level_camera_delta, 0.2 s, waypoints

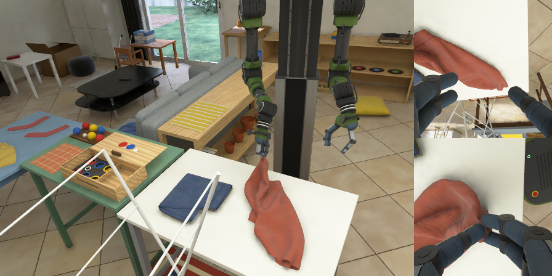R 194 915 1292, 1 100 -7, 55 6 84, 0, tips 0 -6 141, 12 7 144, -12 7 145. L 479 769 1113, -39 88 -27, 58 0 -82, 60, tips 0 39 145, 12 -38 146, -12 -38 146. Base. Camera 1852, -5 52 85, 100 9 0

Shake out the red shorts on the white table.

R499527523507502501500t500520488i500483491m500483491 L500500500500500500501t500500500i500500500m500500500
